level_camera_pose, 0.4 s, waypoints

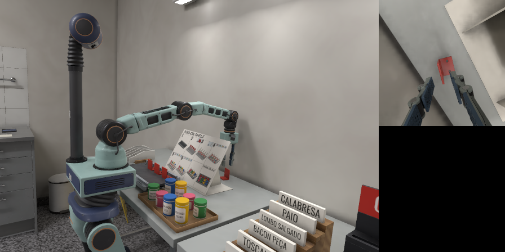R 248 422 1481, 0 100 0, -93 0 -36, 38. Base. Camera 1382, 1 14 99, 100 -5 0
R562606620500600500407500464038 B500500500

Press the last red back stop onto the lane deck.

R563618619500600500406500465020
